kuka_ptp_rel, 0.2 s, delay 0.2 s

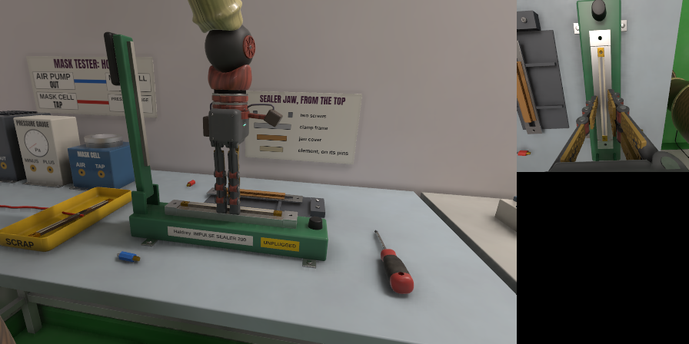R joints 33 13 37 95 0 34 -110, 477 -283 84, 1 0 -100, -97 23 -1, 21. Torso joints 269. Base. Camera -34 -313 296, 96 -4 -29, -4 -100 3

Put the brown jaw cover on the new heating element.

PTP_REL {A1 -0.04, A2 -0.43, A3 -0.28, A4 0.15, A5 0.01, A6 0.58, A7 0.03}
GRIP(23.2)
